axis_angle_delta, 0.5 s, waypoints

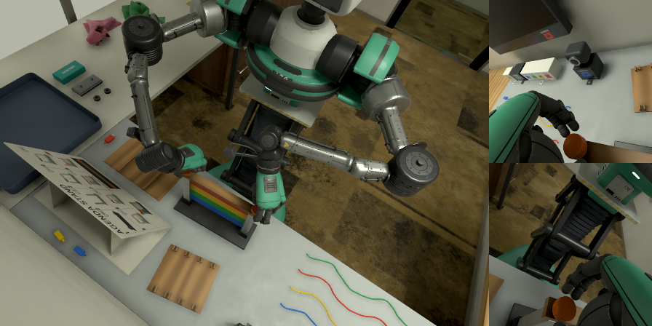R 427 -109 229, -1 1 -100, -98 22 1, 35, tips 15 22 124, 24 72 126, 7 72 125, -10 40 66, -21 39 59. L 425 122 228, 1 -1 -100, -77 -64 0, 35, tips 15 -22 124, 24 -72 125, 7 -71 125, -10 -40 66, -21 -39 59. Base. Camera 786 142 990, -52 -13 -84, -48 87 16

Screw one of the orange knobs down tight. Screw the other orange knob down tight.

right position: 0.0 0.0 0.0; rotation: -0.37 -0.33 0.87 1.6; gripper: 3.5; thumb: 0.0 0.0 0.0; index: 0.0 0.0 0.0; middle: 0.0 0.0 0.0; little: 0.0 0.0 0.0
left position: -0.1 0.0 0.1; rotation: 0.27 0.27 0.93 1.6; gripper: 3.5; thumb: 0.0 0.0 0.0; middle: 0.0 0.0 0.0; ring: 0.0 0.0 0.0; little: 0.0 0.0 0.0
